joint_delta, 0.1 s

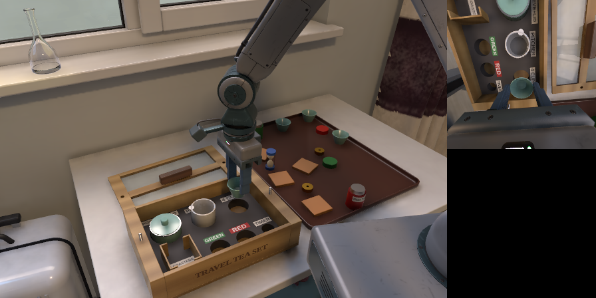R joints -25 36 24 119 -27 31 -40, 369 311 106, 0 0 -100, 94 33 0, 49. Torso joints 532. Base. Camera -236 413 594, 83 -10 -55, -12 -99 -1

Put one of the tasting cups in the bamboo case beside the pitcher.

R468543463498469458529492 B500500500
